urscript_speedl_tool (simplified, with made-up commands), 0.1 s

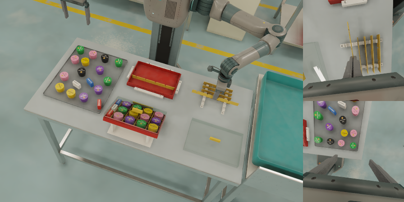R -343 1043 1294, 0 100 0, -94 0 33, 128. L 466 1215 909, 0 100 0, 31 0 95, 2. Base. Camera 1277, 7 81 58, 100 -8 0

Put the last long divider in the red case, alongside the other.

right: speedl(in_tool([0.000, 0.000, 0.000, 0.00, 0.00, 0.00]), a=5)
right: rq_move(0)
left: speedl(in_tool([0.259, 0.046, -0.012, 0.00, 0.00, 0.00]), a=5)
left: rq_move(255)
set_base([0.000, 0.000, 0.00])
